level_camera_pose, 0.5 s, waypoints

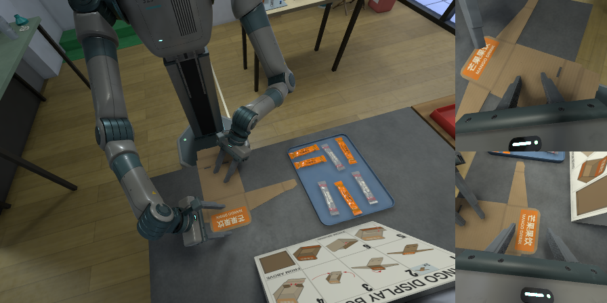R -88 704 162, 55 82 18, 24 5 -97, 80. L -105 744 350, -41 82 -41, -70 0 71, 50. Base. Camera 763, -9 85 52, 99 11 0
R478676291555582518524505403080 L474686337459582459430500571050 B500500500

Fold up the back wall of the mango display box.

R478686292555582518524505403080 L474687338459582460430500572050
